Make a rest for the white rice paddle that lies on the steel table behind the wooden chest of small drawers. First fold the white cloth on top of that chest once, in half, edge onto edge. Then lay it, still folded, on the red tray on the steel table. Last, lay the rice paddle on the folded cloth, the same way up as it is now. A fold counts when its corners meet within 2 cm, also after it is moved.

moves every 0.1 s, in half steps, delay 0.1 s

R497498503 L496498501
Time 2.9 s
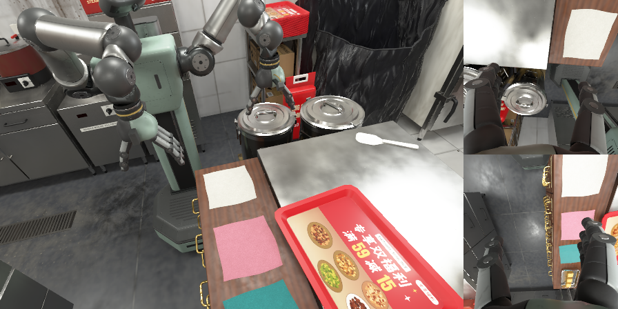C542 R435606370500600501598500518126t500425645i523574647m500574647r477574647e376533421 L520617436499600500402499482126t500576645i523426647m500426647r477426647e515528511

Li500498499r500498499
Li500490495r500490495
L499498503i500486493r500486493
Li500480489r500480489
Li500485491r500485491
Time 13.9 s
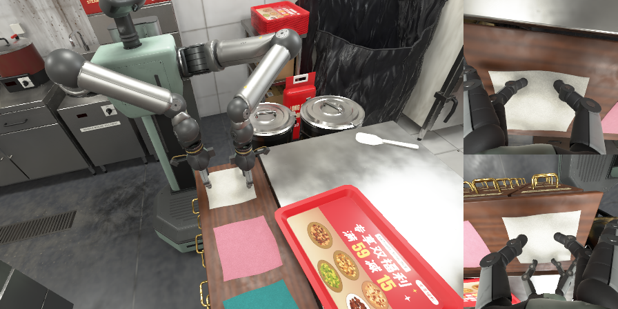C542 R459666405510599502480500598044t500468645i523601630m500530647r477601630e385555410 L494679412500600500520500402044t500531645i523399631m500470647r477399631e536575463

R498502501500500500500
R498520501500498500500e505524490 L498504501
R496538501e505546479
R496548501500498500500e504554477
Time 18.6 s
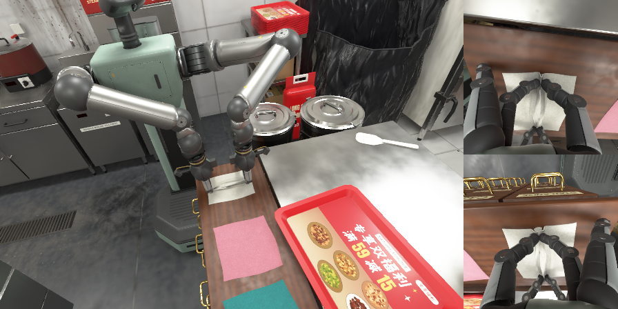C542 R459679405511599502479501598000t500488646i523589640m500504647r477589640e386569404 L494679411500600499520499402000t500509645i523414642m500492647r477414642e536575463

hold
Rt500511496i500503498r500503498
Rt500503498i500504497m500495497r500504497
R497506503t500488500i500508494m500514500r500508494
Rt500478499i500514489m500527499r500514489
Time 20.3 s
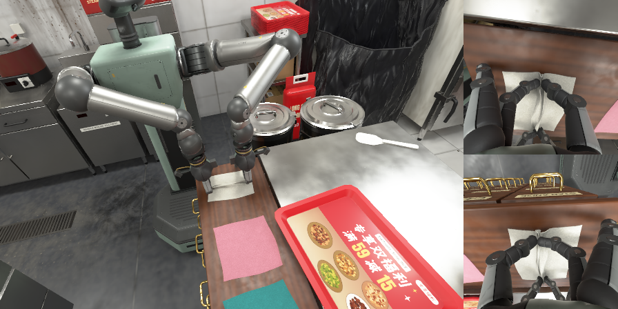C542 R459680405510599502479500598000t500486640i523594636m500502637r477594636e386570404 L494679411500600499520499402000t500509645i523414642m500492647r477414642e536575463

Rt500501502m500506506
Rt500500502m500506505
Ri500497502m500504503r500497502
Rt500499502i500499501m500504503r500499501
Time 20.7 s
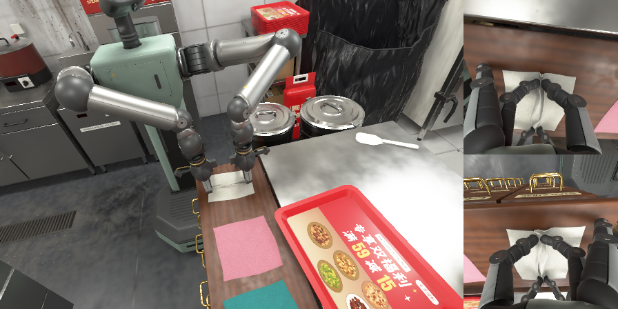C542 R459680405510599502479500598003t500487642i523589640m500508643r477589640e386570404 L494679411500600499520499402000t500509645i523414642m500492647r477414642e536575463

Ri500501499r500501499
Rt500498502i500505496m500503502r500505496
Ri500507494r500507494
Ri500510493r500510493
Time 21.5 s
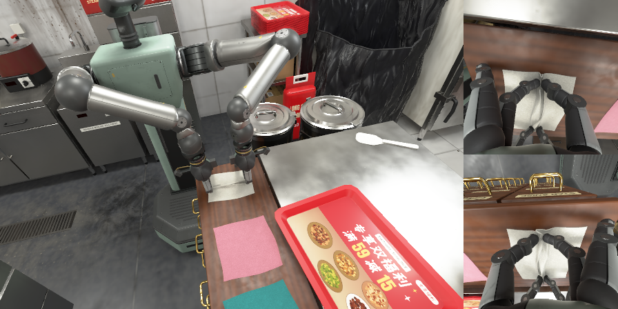C542 R459680405510599502479500598006t500487643i523595636m500511645r477595636e386570404 L494679411500600499520499402000t500509645i523414642m500492647r477414642e536575463

R498476501i500506495r500506495
R498480501
Rt500497501i500507494m500503501r500507494
Rt500494500i500504496m500506500r500504496
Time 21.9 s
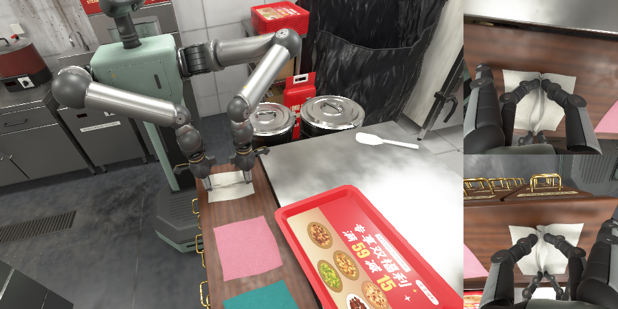C542 R459677405510599502479500598010t500485644i523599632m500513646r477599632e385568404 L494679411500600499520499402000t500509645i523414642m500492647r477414642e536575463

Rt500491500i500504497m500509500r500504497
Rt500489500m500511500
R498498501t500499500m500501500
R499496498t500498500m500501500
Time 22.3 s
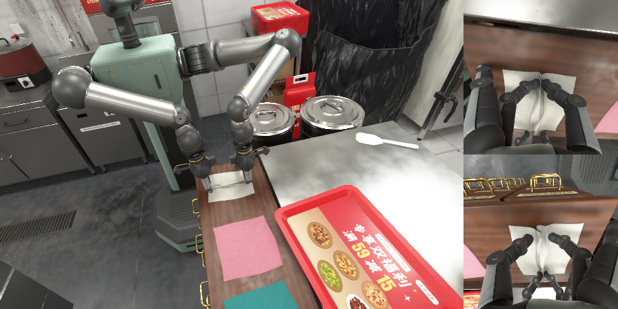C542 R459677405510599502479500598028t500476645i523602629m500522647r477602629e385568404 L494679411500600499520499402000t500509645i523414642m500492647r477414642e536575463

Rt500497500m500503500
Rt500492500m500508500
R498502501t500492500m500508500
R498508501
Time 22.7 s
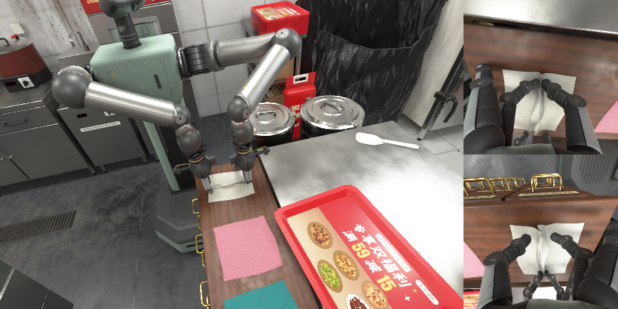C542 R459676405510599502479500598038t500472645i523603629m500527647r477603629e385568404 L494679411500600499520499402000t500509645i523414642m500492647r477414642e536575463

R498514501m500503500
R498516501
R498514501
R498508501
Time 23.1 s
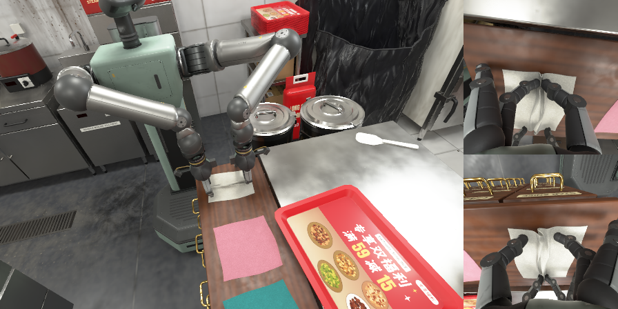C542 R459680405510599502479500598043t500469645i523603629m500530646r477603629e386570404 L494679411500600499520499402000t500509645i523413642m500492647r477413642e536575463

hold
R498504501
hold
Rt500501500m500499500
Rt500504500m500496500
hold
Rt500504500
Rt500504500m500496500
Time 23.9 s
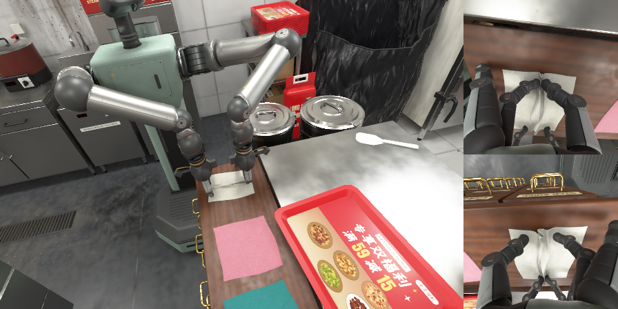C542 R459680405510599502479500598037t500472645i523603629m500527646r477603629e386570404 L494679411500600499520499402000t500509645i523413642m500492647r477413642e536575463

Rt500504500
Rt500504500m500496500
Rt500504500
Rt500504501m500496501
Rt500504501m500496501
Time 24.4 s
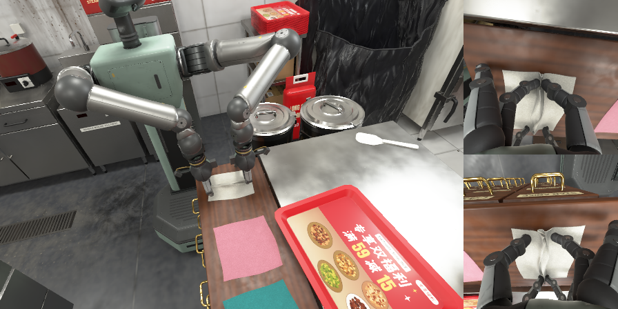C542 R459680405510599502479500598031t500475645i523603629m500524646r477603629e386570404 L494679411500600499520499402000t500509645i523413642m500492647r477413642e536575463

Rt500505500
Rt500506500m500495500
Rt500506500m500495500
Rt500506500m500495500
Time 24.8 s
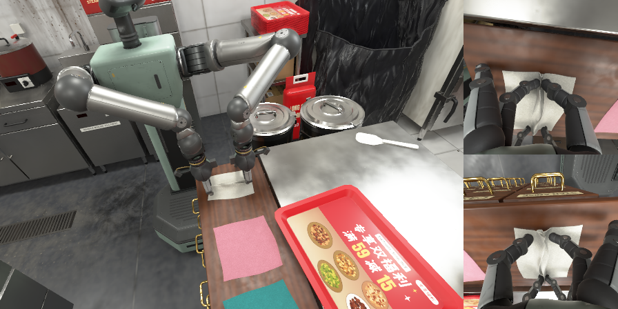C542 R459679404510599502479500598022t500480645i523603629m500520647r477603629e386570404 L494679411500600499520499402000t500509645i523413641m500492647r477413641e536575463

Rt500506500m500495500
Rt500506500m500495500
Rt500506500m500495500
Rt500506500m500495500
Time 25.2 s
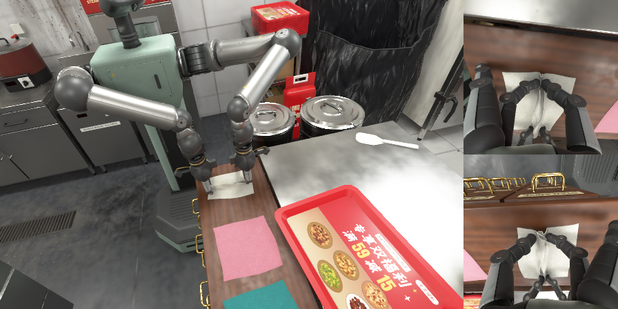C542 R459679404511599501479501598012t500485645i523603629m500514647r477603629e386570404 L494679411500600499520499402000t500509645i523413641m500492647r477413641e536575463

Rt500506500m500495500
Rt500506500m500495500
Rt500506500m500495500
Rt500506500m500494500
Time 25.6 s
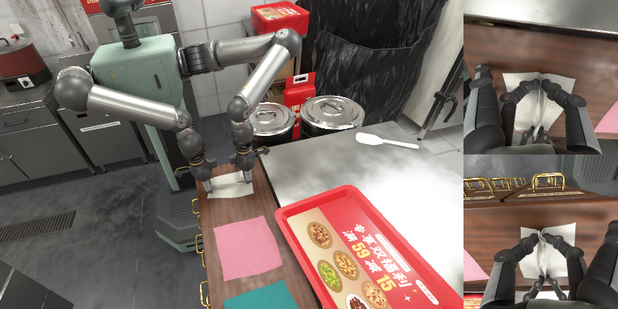C542 R459679404511599501479501598002t500490645i523603629m500509647r477603629e386570404 L494679411500600499520499402000t500509645i523413641m500492647r477413641e536575463

Rt500506499m500494499
Rt500502499m500493499
Rt500506498i500499501m500493497r500499501
Rt500509496i500495504m500488494r500495504
Rt500512495i500494505m500485493r500494505
Ri500494505r500494505
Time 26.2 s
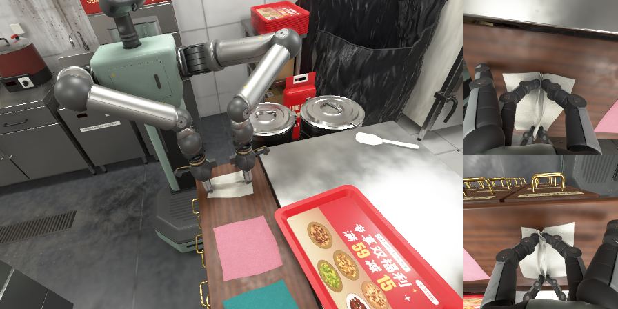C542 R459679404510599502479501598001t500490646i523599632m500509647r477599632e386570404 L494679411500600499520499402000t500509645i523413641m500492647r477413641e536575463

Ri500494505r500494505
Ri500494505r500494505
Ri500493505r500493505
Rt500510496m500486494
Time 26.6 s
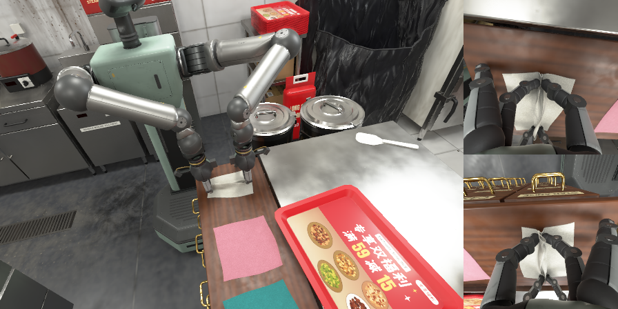C542 R459679404510599502479501598001t500490646i523593637m500508647r477593637e386570404 L494679411500600499520499402000t500509645i523413641m500492647r477413641e536575463

Rt500496500i500501499m500501499r500501499
R497508503t500474501i500509493m500526501r500509493
R499508503503500501500t500460500i500510492m500541500r500510492
R498506501t500460500i500510492m500543499r500510492
